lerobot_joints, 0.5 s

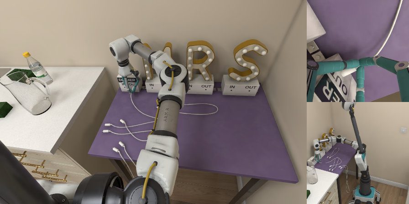R joints 113 18 -96 57 -83 91 105, 730 -48 42, 3 -1 -100, -40 92 -2, 1, tips 0 -3 196, 5 4 198, -6 9 198. Torso joints 178. Base. Camera 7 -276 696, 68 11 -72, 2 -99 -13
{"j1.pos": 112.6, "j2.pos": 18.4, "j3.pos": -95.8, "j4.pos": 57.2, "j5.pos": -82.8, "j6.pos": 90.9, "j7.pos": 104.9, "grip.pos": 0, "thumb_x.pos": 0.0, "thumb_y.pos": -2.9, "thumb_z.pos": 196.0, "index_x.pos": 5.4, "index_y.pos": 4.2, "index_z.pos": 197.6, "middle_x.pos": -5.6, "middle_y.pos": 8.6, "middle_z.pos": 198.4, "t1.pos": 177.6, "forward.pos": 0.0, "left.pos": 0.0, "turn_left.pos": 0.0}

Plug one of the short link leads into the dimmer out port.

{"j1.pos": 113.0, "j2.pos": 18.6, "j3.pos": -95.6, "j4.pos": 59.1, "j5.pos": -83.1, "j6.pos": 90.6, "j7.pos": 106.8, "grip.pos": 37, "thumb_x.pos": 0.0, "thumb_y.pos": 28.0, "thumb_z.pos": 179.6, "index_x.pos": -37.8, "index_y.pos": -21.6, "index_z.pos": 169.1, "middle_x.pos": 38.2, "middle_y.pos": -22.1, "middle_z.pos": 168.0, "t1.pos": 177.6, "forward.pos": 0.4, "left.pos": -0.2, "turn_left.pos": 0.0}
